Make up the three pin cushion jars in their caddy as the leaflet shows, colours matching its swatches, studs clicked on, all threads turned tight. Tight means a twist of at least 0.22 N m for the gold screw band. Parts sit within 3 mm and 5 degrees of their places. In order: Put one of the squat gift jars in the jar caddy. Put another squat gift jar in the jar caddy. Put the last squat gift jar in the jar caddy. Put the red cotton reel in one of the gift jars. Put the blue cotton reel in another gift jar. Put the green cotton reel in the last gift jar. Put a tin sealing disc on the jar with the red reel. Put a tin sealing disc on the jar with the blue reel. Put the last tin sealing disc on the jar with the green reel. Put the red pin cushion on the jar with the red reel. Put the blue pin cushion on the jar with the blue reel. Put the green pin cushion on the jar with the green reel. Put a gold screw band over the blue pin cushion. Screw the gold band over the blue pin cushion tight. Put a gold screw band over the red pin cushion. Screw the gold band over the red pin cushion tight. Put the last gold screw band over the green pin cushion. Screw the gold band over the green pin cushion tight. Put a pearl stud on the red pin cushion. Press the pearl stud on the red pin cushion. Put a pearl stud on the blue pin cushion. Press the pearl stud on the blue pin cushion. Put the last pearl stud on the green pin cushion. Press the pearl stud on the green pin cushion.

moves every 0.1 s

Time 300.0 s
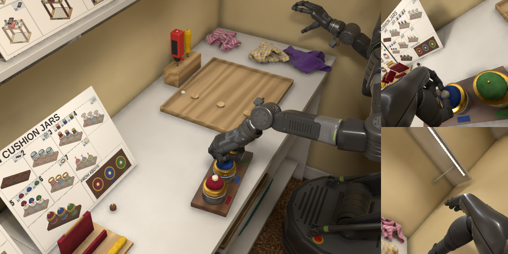C539 R618711698430541559457410511096t515488623i521606624m504606625r487607622l472604602e724748636 L527735500500600500599500487009t518470607i518437607m507455565r490458557l478459552e617674456

Lt500503500i500496500
Lt499503500i499497501m500501503r500500502l500501502
Lm500501506
Lm500500506r500502506l501502503
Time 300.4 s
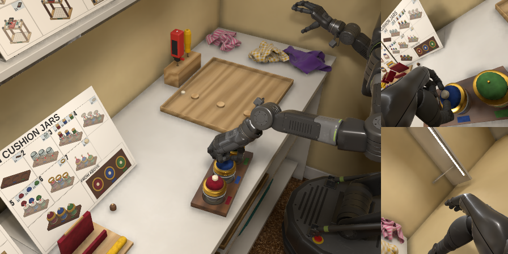C539 R618711698430541559457410511096t515488623i521606624m504606625r487607622l472604602e724748636 L527735500500600500599500487013t518473607i517434607m507456568r490458559l478459554e617674456

L499498501i500499500m500500506r500500504l501501503
L499494501r500500504l501501503
L499491502t500497499i500503500m500500503r500501504l500500504
L500491502t500495499i500505500
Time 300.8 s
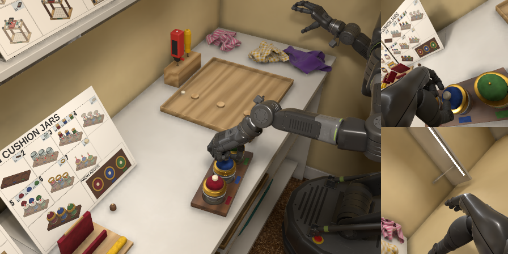C539 R618711698430541559457410511096t515488623i521606624m504606625r487607622l472604602e724748636 L527732500500600500599500487012t517472606i517435608m507456574r490460565l479461559e617674456

L500493502t500495500
L499496502i500504500
Li500502500
Lt500498500
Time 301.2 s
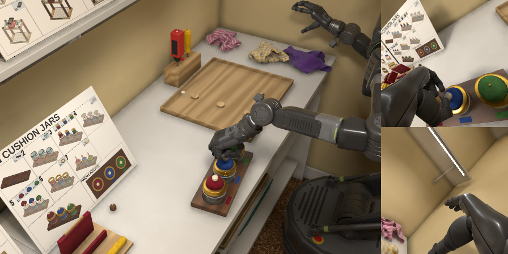C539 R618711698430541559457410511096t515488623i521606624m504606625r487607622l472604602e724748636 L527731500500600500599500487005t517467607i518439608m507456574r490460566l479461560e617674456

Lt500501499i500502499m500500499r500499499l500500499
Lt500500499i500502500m499500500r500499500
Lt500497500i500505500
hold
Lt500496500i501505500l500500501
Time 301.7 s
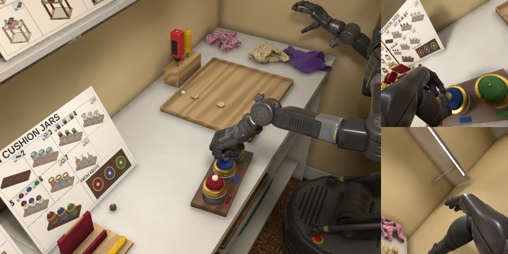C539 R618711698430541559457410511096t515488623i521606624m504606625r487607622l472604602e724748636 L527731500500600500599500487000t517465606i518443608m506456574r490459566l479461559e617674456

Lt500497500i501505500
Li501505500
Lt500498500
Lt500497500
